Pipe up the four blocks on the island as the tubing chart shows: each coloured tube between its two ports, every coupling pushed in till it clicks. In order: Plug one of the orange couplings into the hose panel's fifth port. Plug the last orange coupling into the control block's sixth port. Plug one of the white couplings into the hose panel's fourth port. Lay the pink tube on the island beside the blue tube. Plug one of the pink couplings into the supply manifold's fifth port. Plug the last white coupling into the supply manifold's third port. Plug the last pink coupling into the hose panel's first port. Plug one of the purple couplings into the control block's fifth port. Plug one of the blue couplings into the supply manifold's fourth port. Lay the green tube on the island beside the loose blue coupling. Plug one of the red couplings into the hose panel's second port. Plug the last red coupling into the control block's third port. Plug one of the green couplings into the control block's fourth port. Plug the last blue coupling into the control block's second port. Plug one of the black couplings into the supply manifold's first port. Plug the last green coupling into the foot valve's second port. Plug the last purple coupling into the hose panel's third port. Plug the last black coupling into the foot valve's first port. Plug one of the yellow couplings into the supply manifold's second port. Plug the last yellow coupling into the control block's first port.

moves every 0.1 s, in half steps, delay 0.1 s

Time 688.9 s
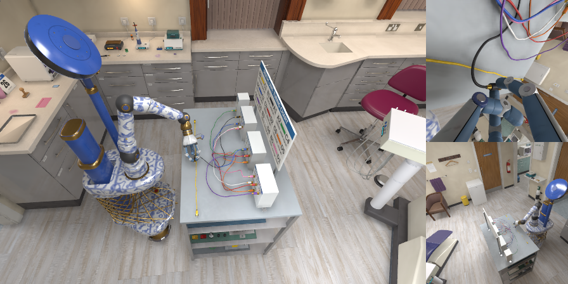C549 R473749435530569434504430428018t500529601i510500646m489501647e387666455

R504492581504476494500
R504492581504476494500
R505490578504474494500
R506490580504474494500
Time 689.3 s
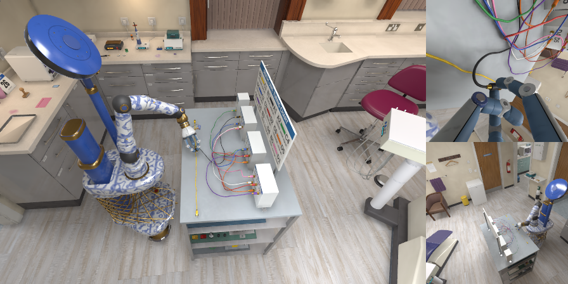C549 R474748451542569441512431428018t500528601i510500646m489501647e385666454

R505488578504474494500
R503488579504474494500
R503486579505474493500
R505484578505474493500
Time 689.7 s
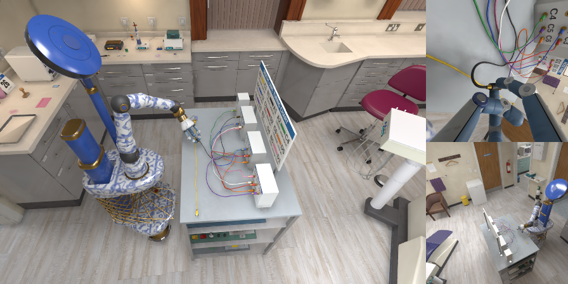C549 R475745468556568452522432430018t500529601i510500646m489501647e383666454

R505482578506474495500
R505482578504474496500
R503480579504474496500
R503480579506474495500
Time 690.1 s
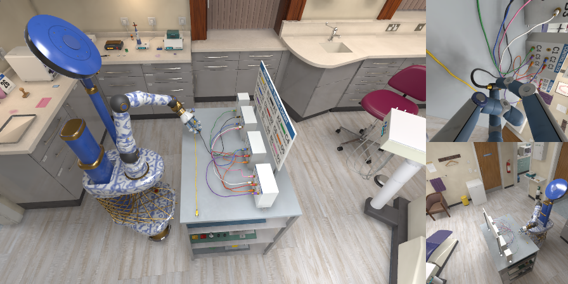C549 R476741485566567466533433433018t500529601i510500646m489501647e382666455

R504478576506474495500
R505478573506474495500
R506478575506474495500
R510478575506474495500
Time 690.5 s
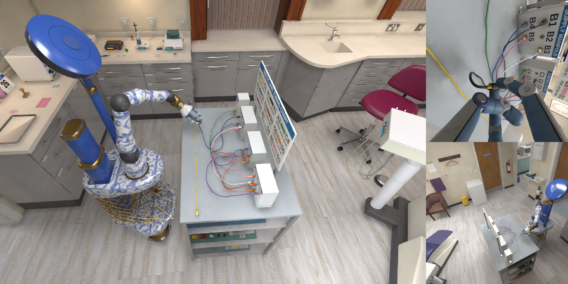C549 R477736504574565484544435438018t500528601i510500646m489501647e381666457

R516480577509472496500
R526482572509472496500e501506524
R540484567507472496500
R553486563507472496500
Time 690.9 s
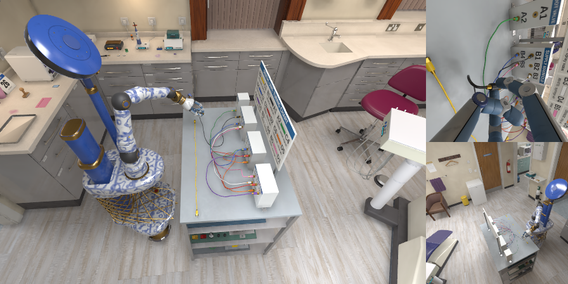C549 R481733519577564500552437443018t500529601i510500646m489501647e381667461

R566490552510472497500
R574494542510470497500
R581498534510470497500
R587500528510470497500
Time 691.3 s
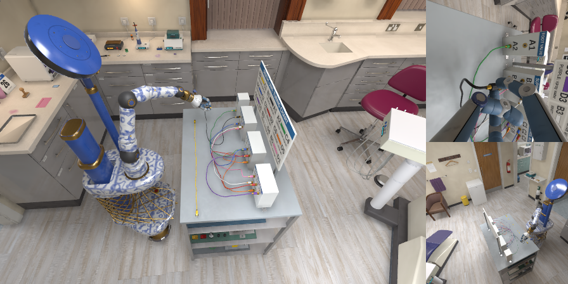C549 R495731530576562519562439451018t500528601i510500646m489501647e387670467

R591502526510470497500
R589502523510472497500
R589500523511472499500
R588500524509478500500
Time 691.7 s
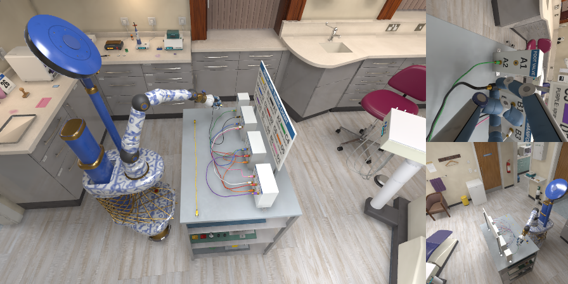C549 R513732538571560537571441461018t500529601i510500646m489501647e403674468

R588500524
R577506520
R566510512502498499500
R546510504
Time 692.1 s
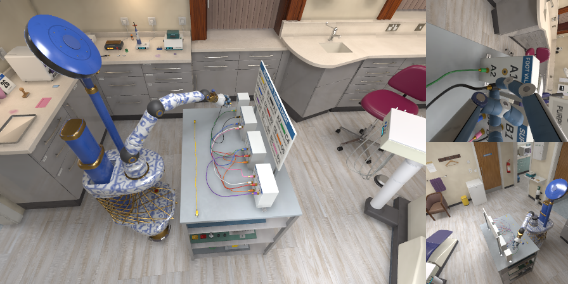C549 R530732543568559544574442465018t500529601i510500646m489501647e421684467

R521506501
hold
hold
Ri490501497m512500496
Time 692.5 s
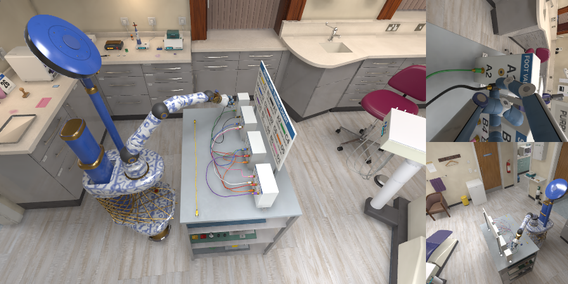C549 R534733543567559545574442465018t500528601i510500646m489501647e427689468

Ri482498490m518497490
Ri482498489
Rt500500501m517496489
Rm517497490
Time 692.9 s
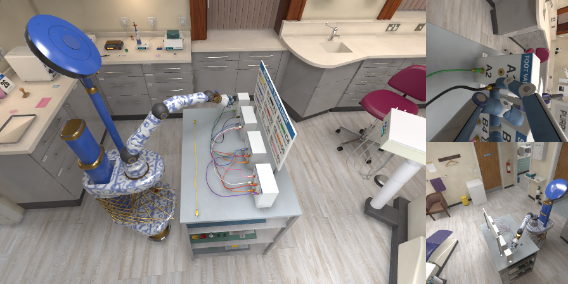C549 R534733543568559545574442465018t500529601i510500645m489501646e426689468

Rt500500501
Ri483499491
hold
hold
hold
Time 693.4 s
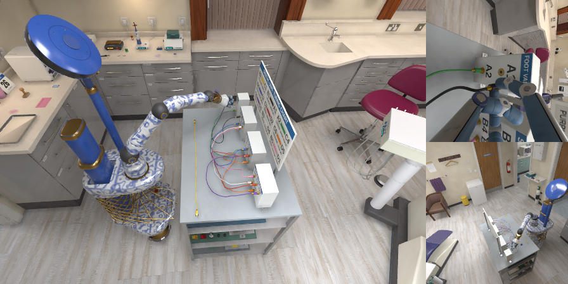C549 R534733543568559545574442465018t500529602i510500645m488501646e426689468

hold
R499510516499502498500t500500499
R499522534501504497500
R504524536501504497500t500500501
R509518522
